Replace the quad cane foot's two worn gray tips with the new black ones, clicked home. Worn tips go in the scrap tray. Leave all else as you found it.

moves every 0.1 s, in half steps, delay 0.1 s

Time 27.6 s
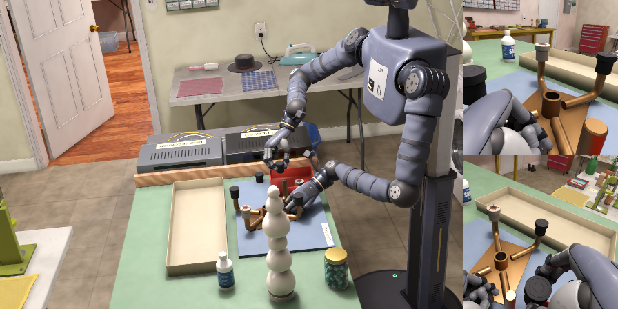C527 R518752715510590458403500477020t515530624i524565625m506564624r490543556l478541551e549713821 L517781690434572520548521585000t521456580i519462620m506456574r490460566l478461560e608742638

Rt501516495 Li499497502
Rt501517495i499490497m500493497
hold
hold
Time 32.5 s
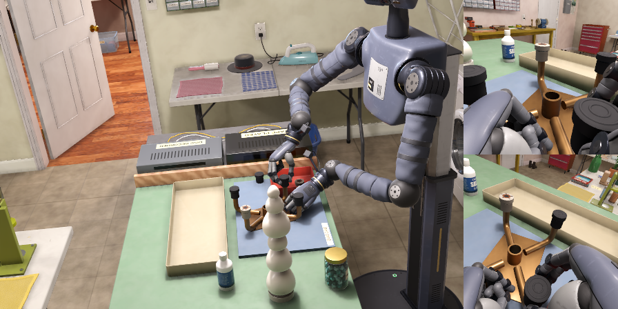C527 R521762706509591460403500476024t514527624i524567626m506566625r490543556l478541551e548720812 L517781691434572520548521585000t521456580i519461620m506456574r490460566l478461560e608742638

Rt500497500i500504500m500504500
Rt501489500i500509500m500511500r500498504l500500503
Rt501491500m500508500r500499504l500499503
Ri499505500r500498507l501498506
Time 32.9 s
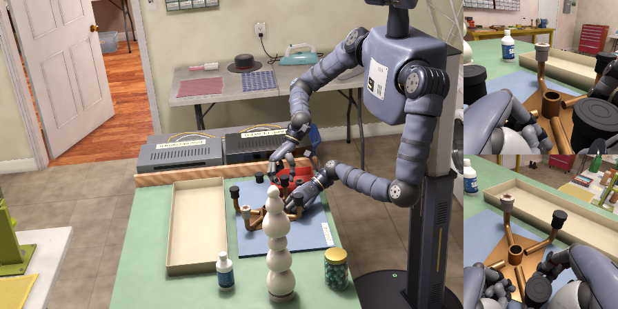C527 R521762706510591460403500476039t515520624i524574625m506574625r490542558l478541553e548720812 L517781691434572520548521585000t521456580i519461620m506456574r490460566l478461560e608742638

hold
R496500499m500501500r500500503l500500503 L501520498
R495494503r500500502l500500502 L502508500500500498500
R494484508r500500502l500500502 L502494501500500500500
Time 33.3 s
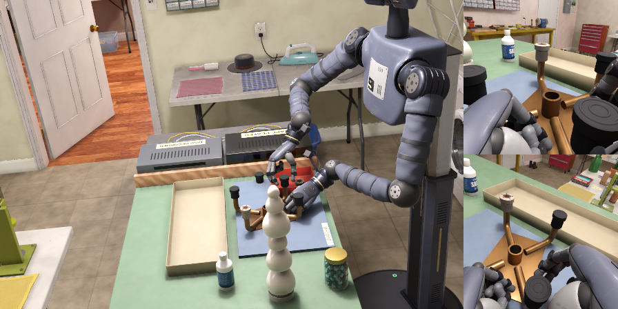C527 R521762706510591460403500476046t515516624i523577625m506577625r490541563l479539557e548720812 L517781691434572520548521585000t521456580i519461620m506456574r490460566l478461560e608742638

R493464516 L508474508e497498495
R492444518498502500500 L516454515e495498495
R479430499494506499500r500500501 L520432516i499498501e497498497
R467430471489510498500 L519414512e495496495
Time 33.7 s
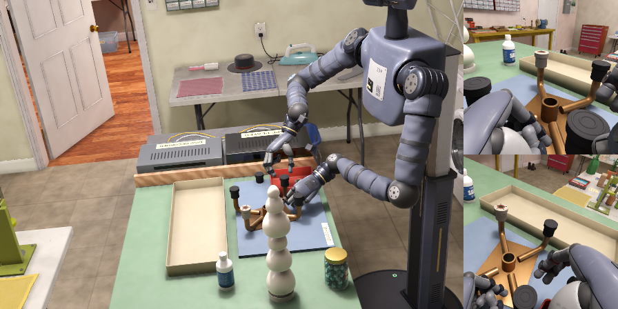C527 R519754709509591460403500477046t515516624i523577625m506577625r490541565l479539559e547716815 L519775692434572520548520585000t521456580i518455623m506456574r490460566l478461560e608742638

R452458441487512499500 L508402500500502502500i500499501e487490489
R441494423487512499500 L495404481500504500500i500499501e482484475
R435512416487512497500 L485426444502510500500e494468440
R435516416487512497500 L478450413504518501500e516448402
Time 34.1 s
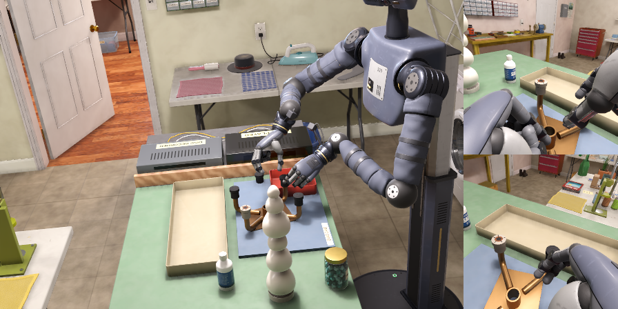C527 R507745696506586450401499486046t515516624i523577625m506577625r490541566l479539559e541716805 L521753691434572522550520584000t521456580i517453624m506456574r490460566l478461560e605740635

R438516418485514499500 L475456401505524503500e531430384
R440516417486514501500 L475454401507528504500e537418385
R441514421488512501500 L469456409508530506500e538410397
R444514429487512499500 L459468421508530506500
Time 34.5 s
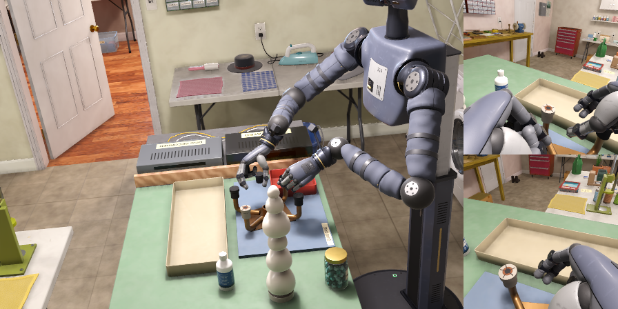C527 R495748679503582442400500494046t515516624i523577625m506577625r490541566l479539559e539720787 L516744673438570535563518576000t521456580i518453624m506456574r490460566l478461560e610726612

R457512446490510500500 L456514444507524504500
R472510467494506499500 L460560470505514503500
R486504485496504501500 L471566488502506501500
L483548498
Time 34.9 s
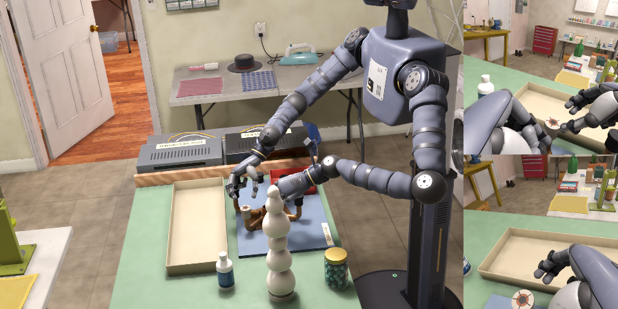C527 R485750667500577437400501501046t515516624i523577625m506577625r490541566l479539559e538720773 L507746661442566548574517565000t521456580i518453624m506456574r490460566l478461560e615716602

L494526499
R500500502
hold
hold
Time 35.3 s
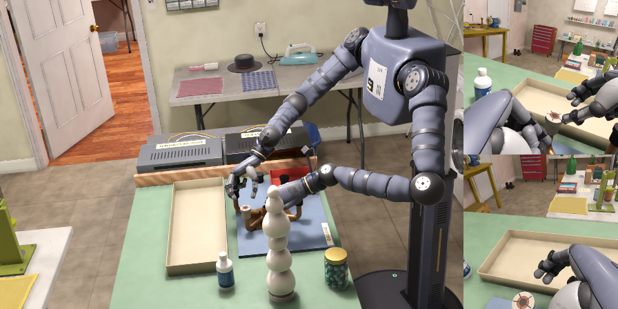C527 R484750666499577436400500502046t515516624i523577625m506577625r490541566l479539559e539720772 L505753660443565549575517564000t521456580i518453624m506456574r490460566l478461560e615719604

hold
hold
R502500501
R504498501
hold
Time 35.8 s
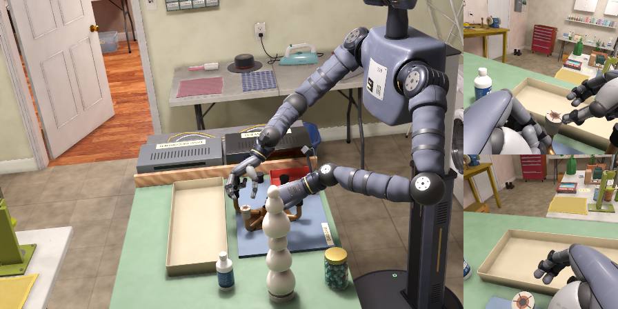C527 R485750667499577436400500502046t515516624i523577625m506577625r490541566l479539559e539720773 L505753660443566549575517564000t521456580i518453624m506456574r490460566l478461560e615719604

hold
hold
R501512496 L495514503500502500500e495502503
R502524491 L492530508e490512511
R501534485502498500500 L485550514e489528525
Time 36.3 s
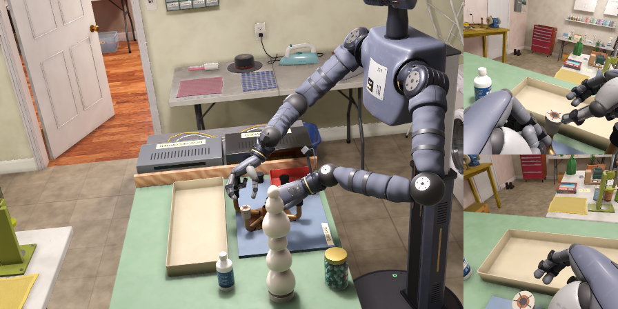C527 R485751666499577436400500502046t515516624i523577625m506577625r490541566l479539559e539721772 L504754661443566549575517564000t521456580i518453624m506456574r490460566l478461560e614719604

R500536484 L478570520e487540540
R500532484500500500500 L476582522e487546548
R501528485 L478584521e487546552
R500524490 L486572511e494536545
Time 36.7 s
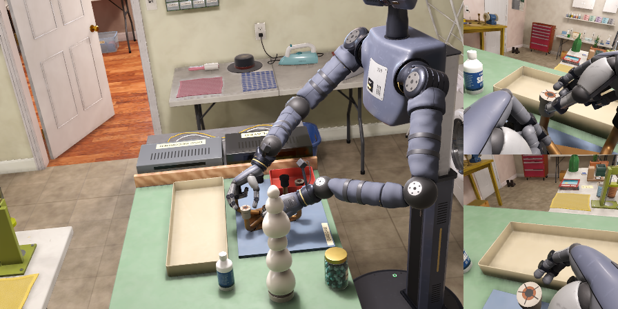C527 R485758663500577436400500501046t515516624i523577625m506577625r490541566l479539559e541722768 L500768664443566550575517563000t521456580i518453624m506456574r490460566l478461560e612727612

R502518489t500504500i500496500m500496500 L495558503e500526535
R503512493t500512500i500488500m500489500 L500544500e503520524
R501506498i500488500m500489500 L500530500e502514516
Rt500510500i500487500m500489500 L504522501i499498501
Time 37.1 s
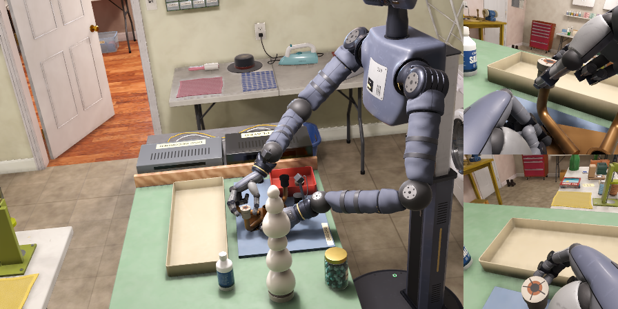C527 R485762661500577436400500501038t515520624i524573626m506573625r490541566l479539559e542723766 L498781666443565550575518564000t521456580i518455624m506456574r490460566l478461560e611733620

R496502501t500506500i500499500m501500500
Rt500506498i499495498m500496498r500500499l500500499 Li499497501
Rt502520493i498489496m499490496r500500497l500500498
Rt503531486i498482493m499484493l501500497
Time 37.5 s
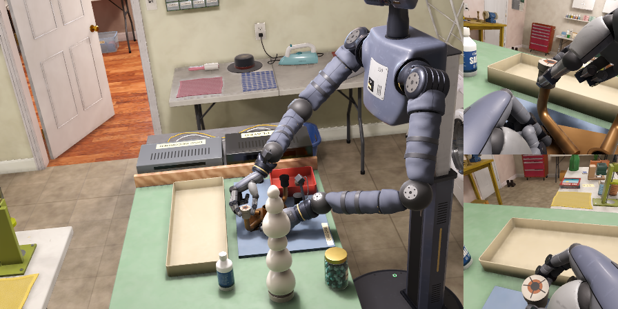C527 R485762661500577436400500501025t515528624i524567626m507568625r490541566l479539559e542723765 L498780666442564550575518564000t521456580i518454624m506456574r490460566l478461560e611733620

Rt503531487m499484493r500500497
R494502499t503532487i497480494m499482493r500500497l501501498 Li499496501
Ri497481494l500500498
Rt504532486r500500497l500500498 Li498496501
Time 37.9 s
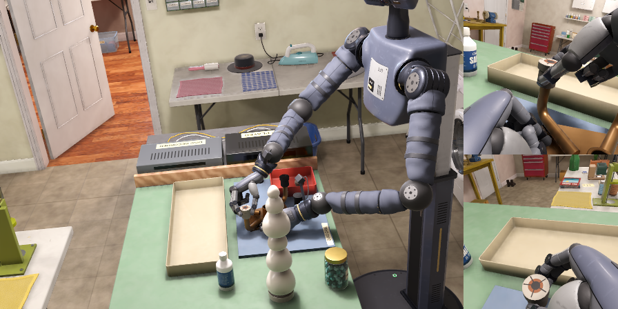C527 R485762661500577436400500501021t515529624i524565625m506566624r490540562l479540556e542723765 L498781666442564550575518564000t521456580i518453624m506456574r490460566l478461560e612733620

Rm500484493l500500498
Rr500500497l500501498 Li498495501
hold
Rr499501498l500501498 L501526498i498494502
L501532498i498495501
R496498499 L502540500i498494502
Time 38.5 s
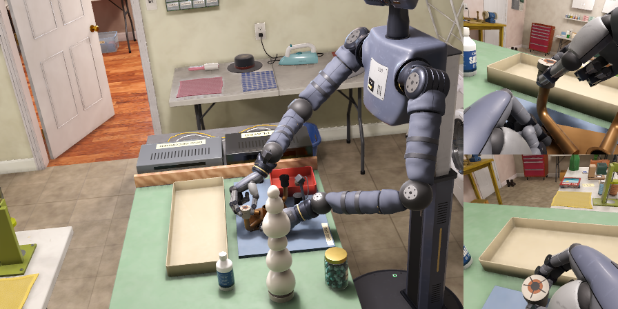C527 R485762661500577436400500501021t516529624i524564625m506565625r490541558l479541553e542723765 L498781666442564550575519564000t521456580i518454624m506456574r490460566l478461560e611734620

R494494499r500501499l500501499 L502548500
R493488497 L504550501
R493482497
R495478497r500501499 Li497490503
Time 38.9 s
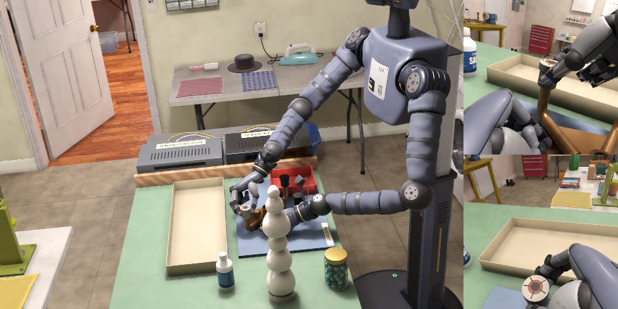C527 R485762661499578437400500501021t515529624i524564626m506565625r490542557l478542551e542723765 L497781666441563550575519564000t521456580i518456623m506456574r490460566l478461560e612734622

R493476497 Li497489503
R494482499
Re493494504 Li497489503
Li497490503
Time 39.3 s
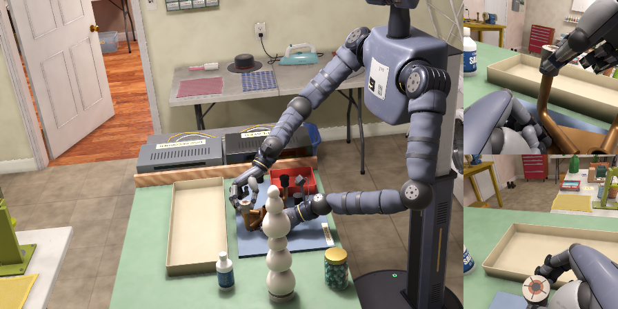C527 R486757661499577436400500501021t515529624i525564625m506565625r490543556l478542551e541722766 L498781666441563550575519564000t521456580i518454624m506456574r490460566l478461560e612735622

Li497489503
hold
R493500497t504529488i497484494m500486494 L502548500
R493486497t504527490i497485495m500487495 L502540500
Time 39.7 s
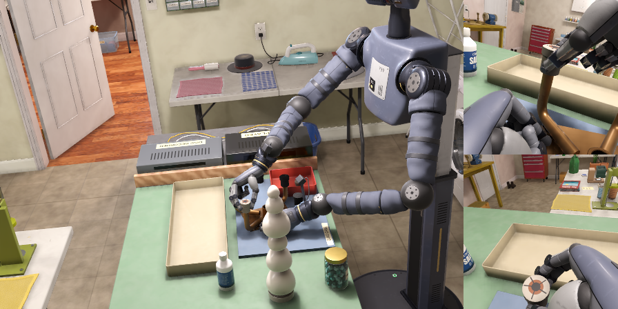C527 R486757661499577436400499501021t515529624i525564625m506565625r490543556l478542551e540721766 L498781666441563550575520564000t521456580i518454624m506456574r490460566l478461560e612735622

R496470507500508498500t503525491i497486495m500488496 L502534500
R504458526501522498500t503524491m500489496 L500526498
R516460542501530498500t503524492i497487496 L500524498
R522472550500534498500t503523492i498487496e512516524
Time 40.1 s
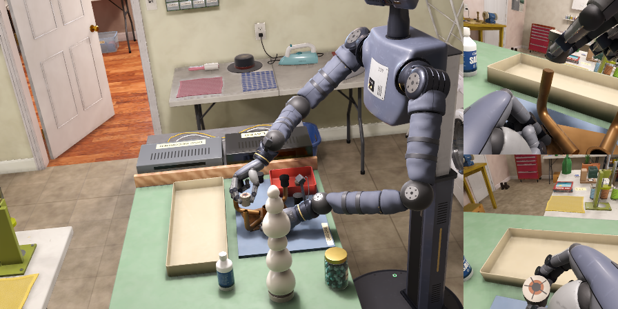C527 R487750664495577437400500509022t515528624i524564625m506566625r490543556l478542551e540722768 L498780666442564550575519564000t521456580i517452624m506456574r490460566l478461560e612734621

R526492560501536498500
R529508565501536498500m499490496 L500524498
R530518567501536498500 Li497491502
R530520567501536498500
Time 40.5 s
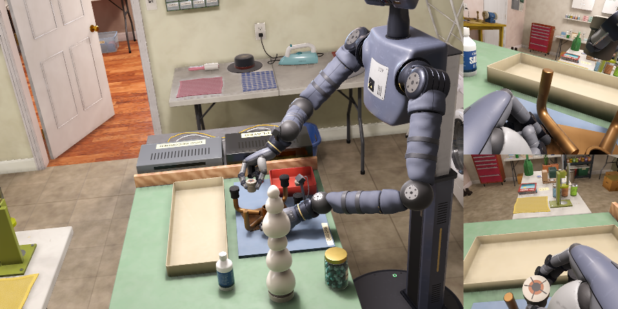C527 R493746677479577440406501534022t515528624i524564625m506566625r490543556l478542551e544727774 L498780666442564550575519563000t521456580i517452625m506456574r490460566l478461560e612734621

R532522568501536498500e530526524 Li497492502
R530522569501536498500t503524492m500489496e530524524
R530522567501536498500e531524519
R530522567501538498500e533524517
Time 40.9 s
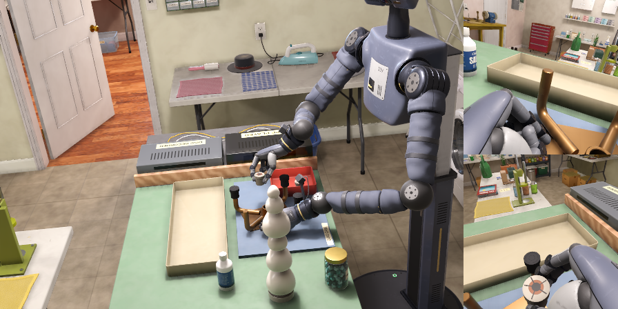C527 R499749690467578447417502555022t515528624i524564625m506565625r490543556l478542551e551733779 L498780666442564550575519563000t521456580i517451625m506456574r490460566l478461560e612734621

R530522567501538498500e533524517 Li497493502
R530520567501536498500e533522517
R530520567501536498500
R530520567501536498500e550528511
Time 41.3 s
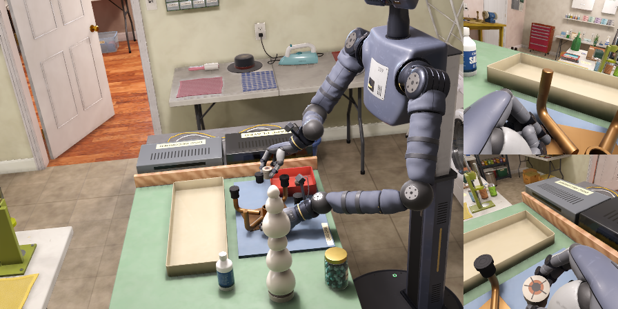C527 R508753708453578459437503578022t515528624i524564625m506565625r490543556l478542551e558738783 L498780666442564550575518563000t521456580i517452625m506456574r490460566l478461560e612734621

R529526563501536498500e568536503
R528538557501538498500e575534497
R521552548501536498500e561524498
R515566538502530500500e546516502
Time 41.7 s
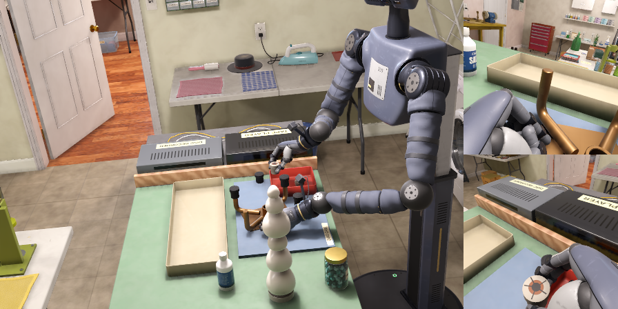C527 R515758722445579473461504592022t515528624i524564625m506565625r490543556l478542551e572744784 L498780666442564550575519563000t521456580i517452625m506456574r490460566l478461560e612734621

R507572523502520500500e533512503
R502570510500510498500e523508503
R496558501t501513496i499493498m500495498
R496544499t500501500i500499500m500499500
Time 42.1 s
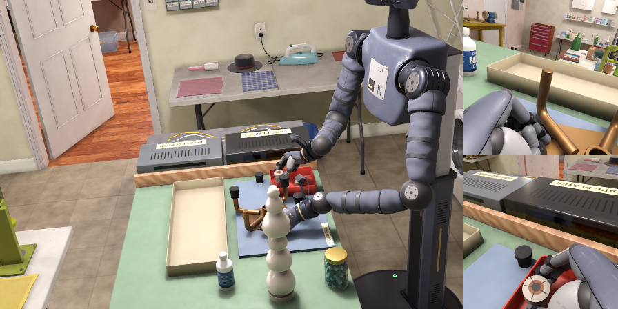C527 R518773729442579483476503597022t515528624i524564625m506565625r490543556l478542551e580747785 L498780666442564550575519563000t521456580i517452625m506456574r490460566l478461560e612734621

R496526499t500499500i500502500m500501500
Rt500498500i500503500m500503500
Rt500497500i500504500m500505501 Li498493502
Rt500493500i500508500m500510501r500499502l500499501
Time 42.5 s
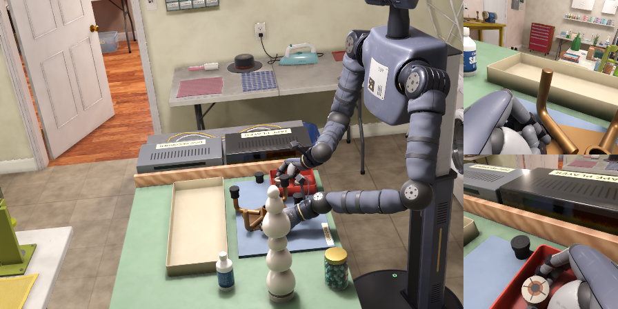C527 R518778729441579483476504597026t515525624i524566626m506566624r490543556l478542551e581748785 L498780667442564550575519563000t521456580i517452625m506456574r490460566l478461560e612734621

Rt500492500i500508500m500513501r500497503l501498505
R496506499t500495500m500514501r500498506l500499503 Li498493502
Rm499512501r500499504l501498505
Rm499510502r500500503l500499504
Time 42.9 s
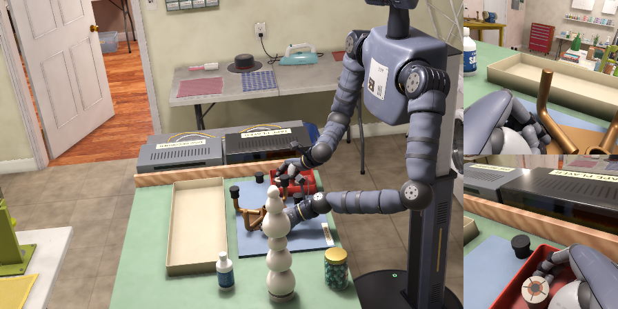C527 R518778729442579483476504597042t515518624i524575626m507574624r490540559l478540554e581748785 L498780666442564550575519563000t521456580i517452625m506456574r490460566l478461560e612734621

R494500501r500500502 Li498494501
R494492501r500500502l500500502
R492472502501498498500t500499500i499502500m499506501r500500502
R489446507501496498500m500499500r500500502l501500501e496498499
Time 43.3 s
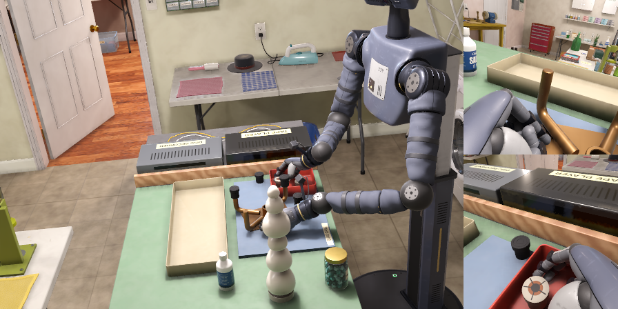C527 R518777729442580483476504597047t515518624i524575626m506583626r490540563l478539558e581748785 L498780666442564550575519564000t521456580i517452624m506456574r490460566l478461560e612734621

R478438520504490493500m501494500r500500502e496498509
R460448542510482483500e498498519 Li498495502
R447458555513476478500m500495500e502498524
R448468557513474478500e501496522 Li498496501
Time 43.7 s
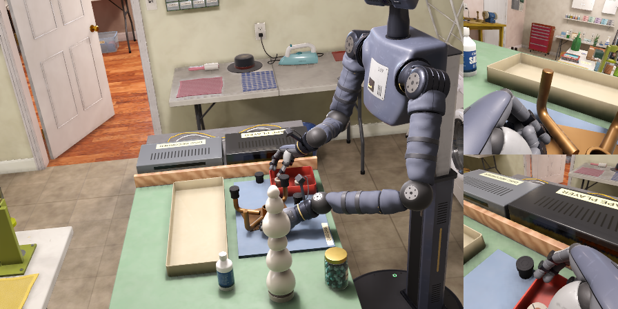C527 R514765734449584482469501595047t515517624i523577626m506579626r490540565l479539559e580747787 L498780666442564550575519563000t521456580i517451624m506456574r490460566l478461560e612734621

R452486550513474478500e493494524 Li498493502
R460510540512474479500 Li498494501
R471524527510478483500 Li499499500
R481528515507486488500 Li499500500
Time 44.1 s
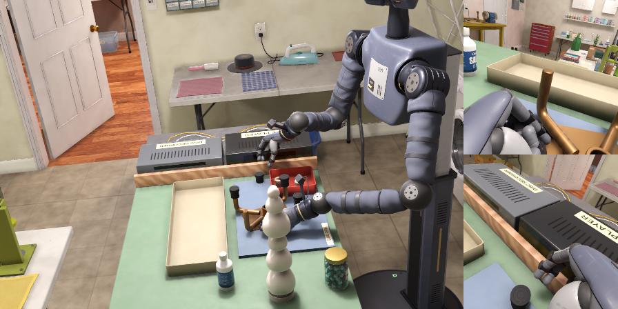C527 R506761744465592481453500588046t515517624i523577626m506577626r490540566l479539559e579746793 L498780666442564550575519564000t521456580i517452624m506456574r490460566l478461560e612734621

R489524505504492493500 Li499502500
Li500502500
Li499500500
Li500502499
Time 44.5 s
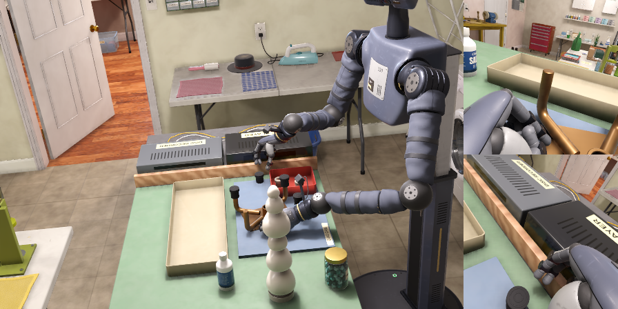C527 R503767748474595482444500583046t515517624i523577626m506577626r490540566l479539559e578745795 L498780666442564550575519564000t521456580i517454624m506456574r490460566l478461560e612734621

Li500503499
R496508499
R493518496
R490528492 Li501505498
R488534491502500500500
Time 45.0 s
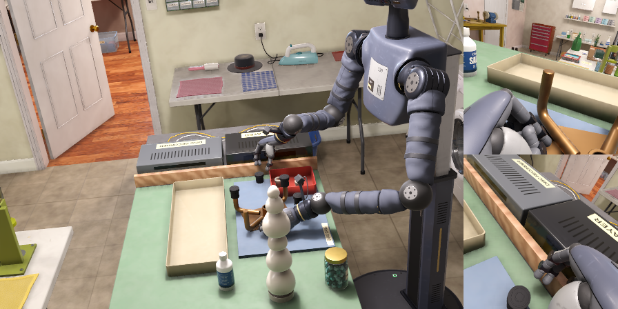C527 R503768747474595483444500583046t515517624i523577626m506577626r490540566l479539559e578745795 L498780666442564550575519564000t521456580i518455624m506456574r490460566l478461560e612734621

R485536489
R485532489 Li500505497
R488526493
R490522494
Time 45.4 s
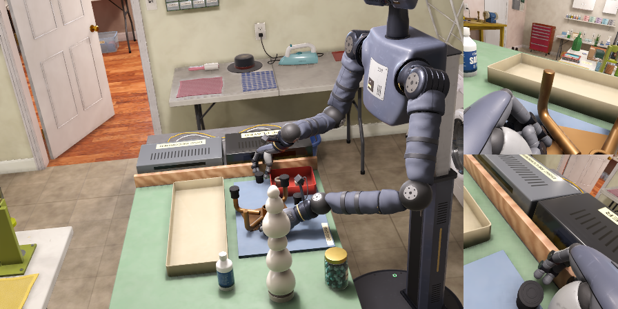C527 R501775746474595483444499583046t515517624i523577626m506577626r490540566l479539559e578745793 L498781666442564550575519564000t521456580i518455623m506456574r490460566l478461560e612734621

R493516496t500508500i500491500m500491499
R495508497t500511500i500488500m500487499 Li500503499
Rt500511500i500487500m500487500
R498502500t500508500i500494500m500495500 L507522503497500497500i501504498
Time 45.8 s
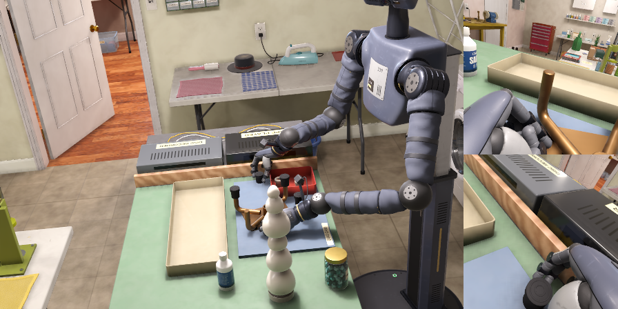C527 R499779745474595483444499583033t515523624i523570626m506570625r490540566l479539559e578746792 L497781666442564550575518564000t521456580i518458622m506456574r490460566l478461560e611734621

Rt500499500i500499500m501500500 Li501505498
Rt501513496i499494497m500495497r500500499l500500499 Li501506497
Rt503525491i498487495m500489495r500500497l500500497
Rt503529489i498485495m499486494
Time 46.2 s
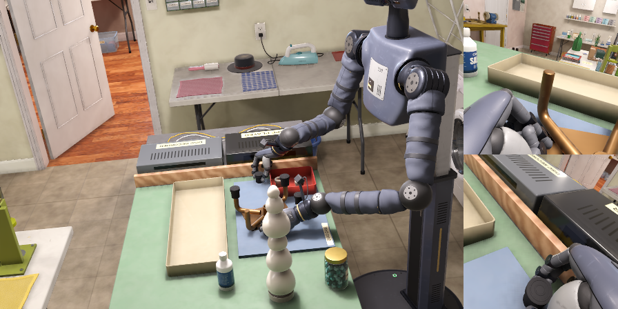C527 R499779745474595483444499583024t515526624i523565626m506565625r490540565l479539559e578746792 L498781666441564549575519564000t521456580i519459622m506456574r490460566l478461560e612734621

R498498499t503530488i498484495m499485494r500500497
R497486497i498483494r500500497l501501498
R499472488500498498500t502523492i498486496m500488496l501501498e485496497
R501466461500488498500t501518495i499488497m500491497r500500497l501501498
